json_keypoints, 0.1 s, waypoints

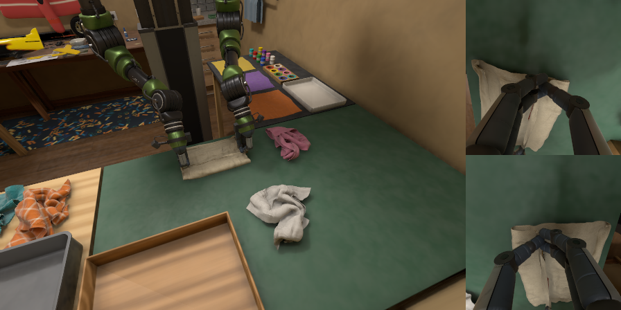R 408 -81 34, 0 0 -100, -100 0 0, 0, tips 0 -7 145, 12 2 147, -12 0 147. L 415 156 36, 0 -1 -100, 99 17 0, 0, tips 0 1 143, 12 -1 147, -12 2 146. Base. Camera 986 -65 600, -68 21 -70, 32 95 -4
{"right": {"points": [407.7, -81.5, 153.6, 417.8, -81.2, 33.6, 397.8, -81.1, 33.6], "thumb": [0.0, -6.9, 145.2], "index": [11.5, 2.2, 147.2], "middle": [-11.5, 0.1, 146.5]}, "left": {"points": [415.0, 157.1, 155.9, 424.7, 158.0, 35.9, 405.0, 154.6, 35.9], "thumb": [0.0, 1.2, 143.4], "index": [11.5, -1.4, 147.1], "middle": [-11.5, 1.9, 145.8]}, "base": [0.0, 0.0, 0.000]}

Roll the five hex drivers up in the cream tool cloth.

{"right": {"points": [399.7, -81.3, 143.5, 409.0, -81.0, 23.5, 389.0, -80.9, 23.6], "thumb": [0.0, 20.3, 128.2], "index": [11.5, -20.9, 133.8], "middle": [-11.5, -20.6, 133.8]}, "left": {"points": [408.1, 154.2, 145.0, 417.2, 155.1, 24.9, 397.5, 151.7, 25.1], "thumb": [0.0, -20.6, 128.6], "index": [11.5, 21.0, 134.5], "middle": [-11.5, 20.7, 134.8]}, "base": [0.0, -0.2, 0.000]}
